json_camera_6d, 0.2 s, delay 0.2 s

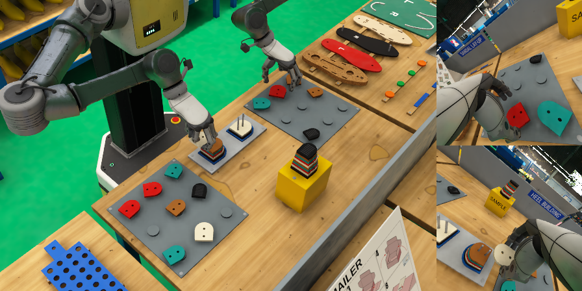R -51 -18 1269, 0 68 73, 73 50 -46, 42, tips 14 21 134, 25 79 136, 7 78 135, -11 47 60. L 198 -205 1514, 0 68 73, -95 -23 21, 69, tips 12 -8 134, 26 -94 135, 7 -94 136, -11 -43 71. Base. Camera 1837, 0 -67 -74
{"right": {"position": [-0.051, -0.018, 1.269], "rotation": [0.682, -0.539, 0.494, 0.731, 0.499, -0.464], "gripper": 0.042, "thumb": [0.014, 0.021, 0.134], "index": [0.025, 0.079, 0.136], "middle": [0.007, 0.078, 0.135], "ring": [-0.011, 0.047, 0.060]}, "left": {"position": [0.198, -0.205, 1.514], "rotation": [-0.314, 0.697, -0.645, -0.949, -0.232, 0.211], "gripper": 0.069, "thumb": [0.012, -0.008, 0.134], "index": [0.026, -0.094, 0.135], "middle": [0.007, -0.094, 0.136], "ring": [-0.011, -0.043, 0.071]}, "base": [0.000, 0.000, 0.000]}

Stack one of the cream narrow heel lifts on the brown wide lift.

{"right": {"position": [-0.051, -0.017, 1.268], "rotation": [0.680, -0.541, 0.494, 0.733, 0.500, -0.461], "gripper": 0.027, "thumb": [0.014, 0.042, 0.129], "index": [0.024, 0.068, 0.134], "middle": [0.006, 0.068, 0.132], "ring": [-0.011, 0.046, 0.060]}, "left": {"position": [0.199, -0.202, 1.518], "rotation": [-0.292, 0.703, -0.649, -0.956, -0.217, 0.196], "gripper": 0.070, "thumb": [0.012, -0.008, 0.134], "index": [0.026, -0.094, 0.135], "middle": [0.007, -0.094, 0.136], "ring": [-0.011, -0.044, 0.070]}, "base": [0.000, 0.000, 0.000]}
